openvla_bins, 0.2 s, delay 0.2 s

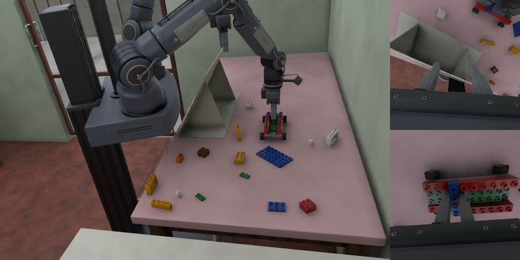R 306 -58 1257, 13 85 51, -24 52 -82, 15. L 111 -319 1235, 13 86 50, 10 49 -87, 53. Base. Camera 1417, -14 -85 -50

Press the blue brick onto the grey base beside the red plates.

127 123 125 128 128 128 0 128 128 128 128 128 128 124 128 128 128
